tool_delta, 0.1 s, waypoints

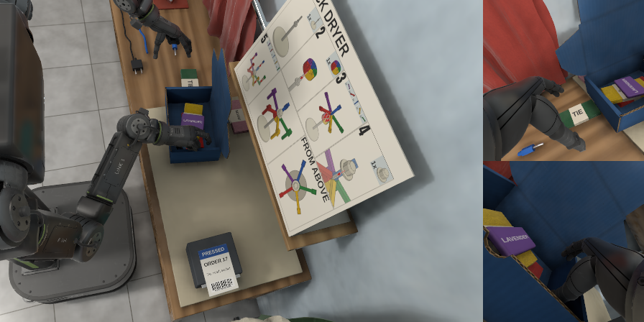R 43 980 491, 42 90 -4, 89 -41 22, 70, tips 13 -2 104, 20 81 105, 6 80 105, -8 34 55, -18 33 50. L -41 915 754, 13 92 -36, -98 5 -20, 81, tips 12 10 103, 20 -89 104, 5 -89 105, -8 -34 55, -18 -32 50. Base. Camera 1056, 17 90 41, 98 -18 0

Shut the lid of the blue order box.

R485496507500501496501t500499500i500500500m500500500r500500499l500500500 L500500500501500500500t500500500m500501500r500500500l500500500 B500500500
